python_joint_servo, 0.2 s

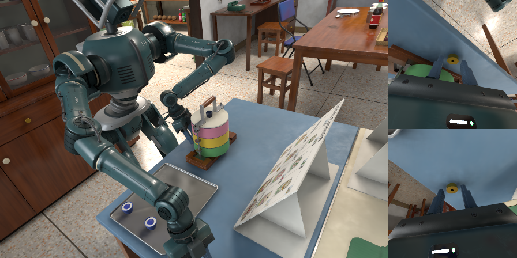R joints 81 31 -108 40 -87 49 -152, 680 -378 23, 37 -9 -93, 26 96 1, 40. L joints 86 11 -119 123 -124 86 -35, 319 53 23, 34 16 -93, -42 91 0, 41. Torso joints 349. Base. Camera 899 -582 667, -55 61 -57, 79 61 -11
right.servo_j([1.417, 0.546, -1.892, 0.690, -1.522, 0.860, -2.654])
right.gripper.move(0.040)
left.servo_j([1.503, 0.200, -2.070, 2.154, -2.161, 1.504, -0.610])
left.gripper.move(0.041)
torso.move(0.349)
base.move(0.000, 0.000, 0.000)

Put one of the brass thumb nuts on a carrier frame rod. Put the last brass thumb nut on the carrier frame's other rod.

right.servo_j([1.409, 0.541, -1.890, 0.679, -1.520, 0.855, -2.660])
right.gripper.move(0.016)
left.servo_j([1.497, 0.203, -2.074, 2.145, -2.163, 1.493, -0.618])
left.gripper.move(0.016)
